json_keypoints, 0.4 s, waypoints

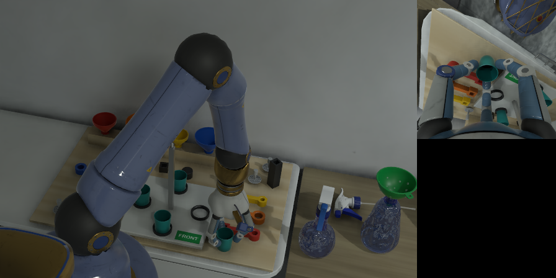R 368 -196 51, 0 0 -100, 0 100 0, 37, tips 0 -25 147, 23 13 147, -24 14 147. Base. Camera -650 -339 1140, 77 15 -62, 23 -97 5
{"arm": {"points": [368.0, -195.9, 171.0, 368.6, -224.8, 51.1, 368.4, -167.9, 50.9], "thumb": [0.0, -25.3, 147.1], "index": [23.2, 13.4, 147.4], "middle": [-23.7, 13.9, 147.3]}, "base": [0.0, 0.0, 0.000]}

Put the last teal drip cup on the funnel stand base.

{"arm": {"points": [367.8, -195.0, 172.9, 368.4, -215.0, 53.0, 368.2, -175.9, 52.8], "thumb": [0.0, -15.3, 142.4], "index": [9.8, 5.3, 140.7], "middle": [-11.0, 6.6, 141.4]}, "base": [0.3, 0.2, 0.000]}
